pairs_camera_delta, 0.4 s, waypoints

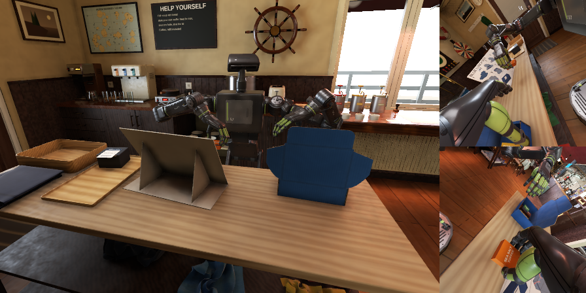R -11 -18 1065, -1 97 26, 97 7 -22, 45, tips 15 15 124, 21 75 125, 4 75 125, -13 75 121, -27 71 109. L 312 -50 1036, -19 92 35, 98 17 8, 96, tips 15 12 123, 21 -106 124, 4 -107 125, -13 -107 121, -28 -104 102. Base. Camera 518, -1 -93 -36

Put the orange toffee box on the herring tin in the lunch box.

R: position x=+1 y=+0 z=+0 grip=-15 thumb thumb_x=+2 thumb_y=+13 thumb_z=-2 index index_x=+0 index_y=-6 index_z=-1 middle middle_x=-1 middle_y=-5 middle_z=-1 ring ring_x=+0 ring_y=-2 ring_z=+0 little little_x=+0 little_y=+0 little_z=+0 | L: position x=+1 y=+0 z=+0 rotation rx=+0.0 ry=+0.0 rz=+0.1 thumb thumb_x=+0 thumb_y=+0 thumb_z=+0 index index_x=+0 index_y=+0 index_z=+0 middle middle_x=+0 middle_y=+0 middle_z=+0 ring ring_x=+0 ring_y=+0 ring_z=+0 little little_x=+0 little_y=+0 little_z=+0 | base forward=-10 left=+115 turn_left=-1.2
